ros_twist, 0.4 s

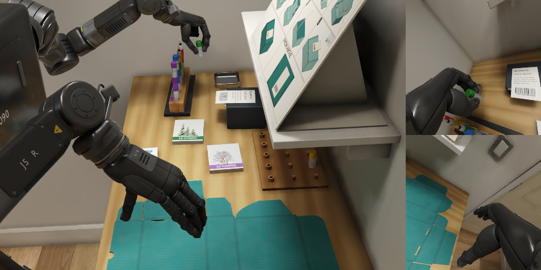R 406 -199 262, 0 0 -100, 100 0 0, 96, tips 15 -12 123, 21 106 124, 4 106 125, -13 107 122, -28 104 102. L 317 618 188, 17 4 -98, -72 -67 -15, 7, tips 14 -38 123, 23 -61 124, 5 -59 124, -10 -43 56, -22 -41 51. Base. Camera 598 -794 807, -17 83 -54, 99 17 -5

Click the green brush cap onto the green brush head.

right_twist: {linear: {x: 0.000, y: 0.000, z: 0.000}, angular: {x: 0.00, y: 0.00, z: 0.00}}
right_gripper: {position: 0.096}
right_thumb: {thumb_x: 0.000, thumb_y: 0.000, thumb_z: 0.000}
right_index: {index_x: 0.000, index_y: 0.000, index_z: 0.000}
right_middle: {middle_x: 0.000, middle_y: 0.000, middle_z: 0.000}
right_ring: {ring_x: 0.000, ring_y: 0.000, ring_z: 0.000}
right_little: {little_x: 0.000, little_y: 0.000, little_z: 0.000}
left_twist: {linear: {x: -0.146, y: 0.086, z: 0.020}, angular: {x: -0.08, y: 0.30, z: -0.04}}
left_gripper: {position: 0.000}
left_thumb: {thumb_x: 0.000, thumb_y: 0.000, thumb_z: 0.000}
left_index: {index_x: 0.000, index_y: 0.000, index_z: 0.000}
left_middle: {middle_x: 0.000, middle_y: 0.000, middle_z: 0.000}
left_ring: {ring_x: 0.000, ring_y: 0.000, ring_z: 0.000}
left_little: {little_x: 0.000, little_y: 0.000, little_z: 0.000}
cmd_vel: {linear: {x: 0.000, y: 0.000}, angular: {z: 0.000}}
